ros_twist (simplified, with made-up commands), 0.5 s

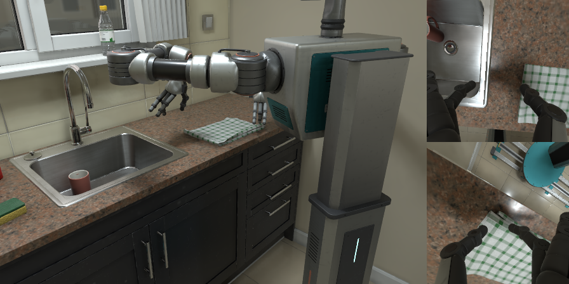R 567 -61 224, -3 2 -100, -86 52 4, 37, tips 0 -28 145, 23 102 129, 0 27 146, -23 102 130. L 556 364 323, 22 14 -97, 43 -90 -3, 79, tips 0 49 145, 23 -103 129, 0 -48 147, -23 -102 129. Base. Camera -783 679 750, 86 -32 -39, -35 -94 -2

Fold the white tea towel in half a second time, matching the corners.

right_twist: {linear: {x: 0.090, y: 0.039, z: -0.001}, angular: {x: 0.06, y: -0.11, z: -0.54}}
right_gripper: {position: 0.036}
right_thumb: {thumb_x: 0.000, thumb_y: 0.000, thumb_z: 0.000}
right_index: {index_x: 0.000, index_y: 0.000, index_z: 0.000}
right_middle: {middle_x: 0.000, middle_y: 0.000, middle_z: 0.000}
right_ring: {ring_x: 0.000, ring_y: 0.001, ring_z: -0.002}
left_twist: {linear: {x: 0.000, y: 0.000, z: 0.000}, angular: {x: 0.00, y: 0.00, z: 0.00}}
left_gripper: {position: 0.080}
left_thumb: {thumb_x: 0.000, thumb_y: 0.000, thumb_z: 0.000}
left_index: {index_x: 0.000, index_y: 0.000, index_z: 0.000}
left_middle: {middle_x: 0.000, middle_y: 0.000, middle_z: 0.000}
left_ring: {ring_x: 0.000, ring_y: 0.000, ring_z: 0.000}
cmd_vel: {linear: {x: 0.000, y: 0.000}, angular: {z: 0.000}}
